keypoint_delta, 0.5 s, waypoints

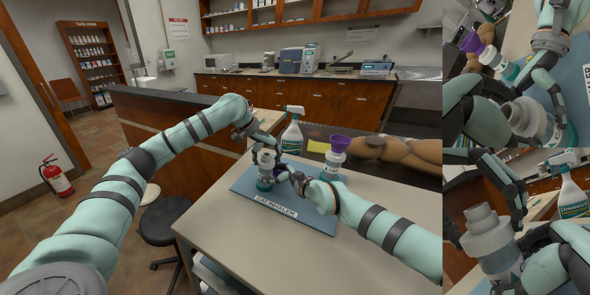R 125 389 467, -84 38 39, 40 -7 92, 40, tips 13 11 105, 18 64 105, 4 63 104. L 117 336 466, -1 100 0, -100 -1 -3, 49, tips 13 -10 104, 17 -71 105, 3 -70 105. Base. Camera 450, -4 51 86, 100 7 0

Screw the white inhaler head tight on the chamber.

R500502500507499514495501487t500526494i499484497m500493499 L500500499527500534478498469t501476495i501517498m501510498 B500500500
